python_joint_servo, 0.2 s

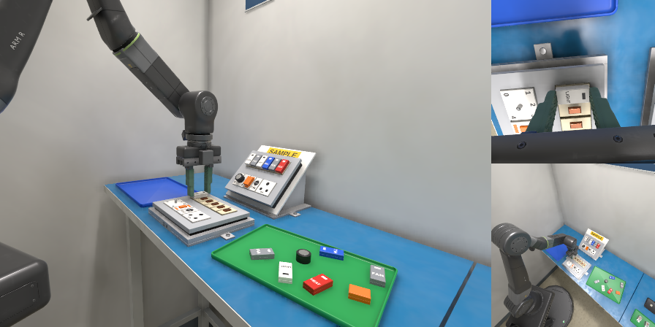R joints 18 39 91 0 50 -82, 497 -208 54, 0 0 -100, 90 -44 0, 41. Torso joints 453. Camera -59 -587 248, 90 40 -17, 41 -91 4
arm.servo_j([0.307, 0.687, 1.580, -0.005, 0.873, -1.424])
arm.gripper.move(0.041)
torso.move(0.453)

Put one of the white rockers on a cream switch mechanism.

arm.servo_j([0.308, 0.687, 1.579, -0.004, 0.881, -1.425])
arm.gripper.move(0.051)
